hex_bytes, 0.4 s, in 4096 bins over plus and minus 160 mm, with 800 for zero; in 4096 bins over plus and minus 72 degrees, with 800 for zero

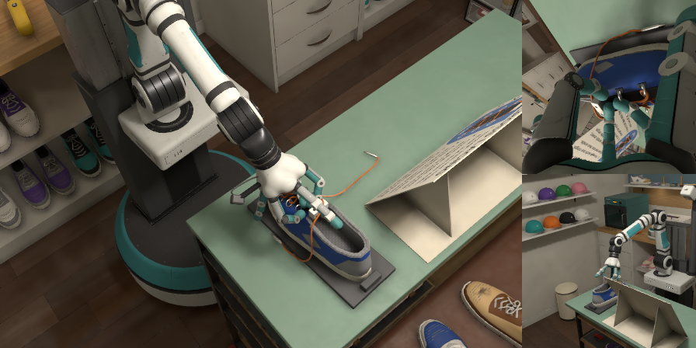R 10 995 610, 46 85 -28, 51 0 86, 13, tips 0 -15 132, 111 -36 131, 9 12 133, -8 11 132, -112 -36 129. Base. Camera 1114, -7 81 58, 100 8 0

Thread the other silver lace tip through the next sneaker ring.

82A7616F77F781D816E608007EF7FD8008008008008008007F4811802800800800800800800
